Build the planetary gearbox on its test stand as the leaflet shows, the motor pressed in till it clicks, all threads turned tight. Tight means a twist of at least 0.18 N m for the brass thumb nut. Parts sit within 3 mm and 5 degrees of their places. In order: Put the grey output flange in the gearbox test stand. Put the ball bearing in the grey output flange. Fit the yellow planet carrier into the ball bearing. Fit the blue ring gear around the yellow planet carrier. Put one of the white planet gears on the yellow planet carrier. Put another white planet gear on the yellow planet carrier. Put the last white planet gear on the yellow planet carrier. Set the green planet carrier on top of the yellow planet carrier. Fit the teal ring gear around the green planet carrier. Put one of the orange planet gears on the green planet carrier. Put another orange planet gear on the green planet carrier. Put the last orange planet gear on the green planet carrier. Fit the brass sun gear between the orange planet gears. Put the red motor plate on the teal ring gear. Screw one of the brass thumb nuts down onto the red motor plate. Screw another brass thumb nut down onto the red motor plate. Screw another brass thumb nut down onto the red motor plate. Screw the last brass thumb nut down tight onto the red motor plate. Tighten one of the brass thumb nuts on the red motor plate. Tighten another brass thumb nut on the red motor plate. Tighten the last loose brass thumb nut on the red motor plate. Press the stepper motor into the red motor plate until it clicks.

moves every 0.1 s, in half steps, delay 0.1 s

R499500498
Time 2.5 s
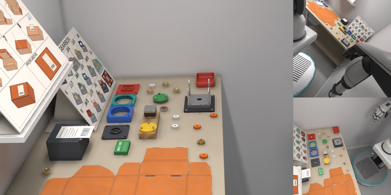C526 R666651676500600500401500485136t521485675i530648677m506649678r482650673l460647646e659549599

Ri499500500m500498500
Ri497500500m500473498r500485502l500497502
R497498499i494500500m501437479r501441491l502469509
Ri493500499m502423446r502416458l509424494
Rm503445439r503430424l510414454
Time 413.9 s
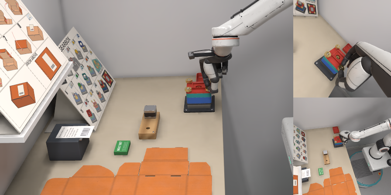C526 R543696659500600505484496599009t524543655i525586657m509561605r486557594l470556585e638579596

R500500497500544500500t500505499i501495498l500500497
R500502497502558499500m500500497r500500497
R500502497500562500500
R500502497499562498500
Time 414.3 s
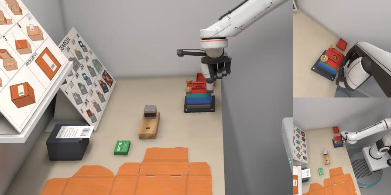C526 R543695659500600505518495598006t524546654i526585657m509561602r486557591l470556582e630579599

R500502497499562498500r500501499
R499504498499564498500l501500499
R499504498499562498500
R499502498499562498500
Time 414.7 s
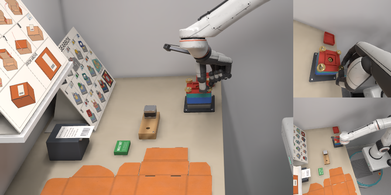C526 R543695658502600504561496579006t524545654i526585657m509561601r486558590l470556581e615581603

R499502498499564498500
R499502498497550500500
R500502500497524500500
hold
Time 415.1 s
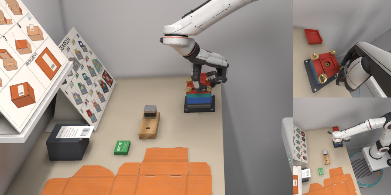C526 R543695658504600502587496550006t524546654i526585657m509561601r486558589l470556581e602584608

hold
R502502499500526500500
R499502498500554500500
R499504498500566500500t501504498m500501499
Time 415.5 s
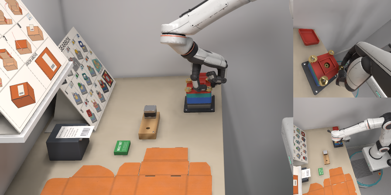C526 R543695658504600502593496537006t524545655i526585656m509561601r486558589l470556581e600585609

R500504500498562501500
R500502500497538500500t502505498i500495498m500500498r500500499l500501499
Rt502506498r500500498
Rt503508498i501494498
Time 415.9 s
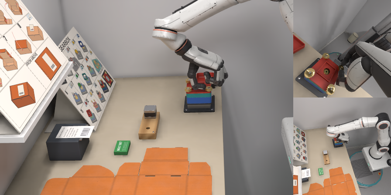C526 R543695658505600500600495503007t524545654i525585656m509562599r486558589l470556580e593589615

Rt502508497i501493497m500500499l500500499
R500502500500504500500
R500502500500528500500t502509497i501492497m500500499r500501499l501500499
R500502500500552500500
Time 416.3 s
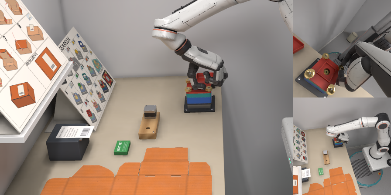C526 R543695657505600500600495499007t524545654i525585656m509562598r486558588l469557579e593589615

R500502500500562500500t503510496i502491496m500501498r500501498l501500499
R500502500498560501500t503511496i502490496l500500499
R501502502498538501500
R503502500498514501500t503512495i502489495m500500499l500501499
